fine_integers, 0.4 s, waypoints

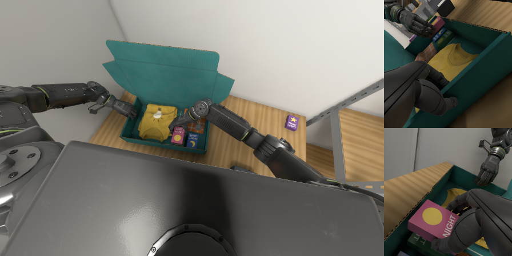R 332 120 893, -35 4 -94, -2 100 5, 50, tips 13 8 105, 18 71 105, 3 71 105, -10 71 102, -23 70 91. L 388 408 865, 0 -4 -100, 4 100 -4, 5, tips 13 -32 103, 17 -49 105, 4 -49 104, -11 -48 102, -24 -48 92. Base. Camera 112 13 1490, 40 7 -91, 18 -98 0
33204,11964,89321,400,-27878,-615,4969,1265,841,10450,1755,7084,10546,348,7056,10523,-1000,7061,10231,-2259,6967,9147,38776,40798,86507,-621,-31400,631,509,1302,-3154,10346,1726,-4928,10495,356,-4918,10375,-1096,-4842,10242,-2362,-4755,9208,0,0,0

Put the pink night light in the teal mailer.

33561,11983,88437,337,-27914,-645,3540,1131,2742,10269,1736,6244,10464,357,6501,10447,-992,6795,10217,-2111,6861,9182,38772,40791,86574,-583,-31403,626,0,1334,-4473,9838,1727,-4039,10152,312,-4539,10173,-1062,-4599,10154,-2409,-4679,9127,-3,4,1
